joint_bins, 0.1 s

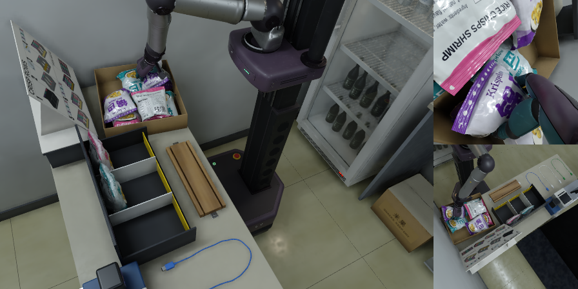R joints 9 76 -33 101 -33 -11 17, 368 -335 905, -51 -42 -75, 86 -22 -45, 71, tips 15 7 125, 20 92 126, 4 93 125, -13 91 121, -28 92 108. Torso joints 919. Base. Camera 683 838 1896, -32 -55 -77, -90 42 8

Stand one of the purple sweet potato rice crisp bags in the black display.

128 128 128 128 128 128 128 141 128 128 128 128 128 128 128 128 128 128 127 128 128 128 128 128 128 128 128
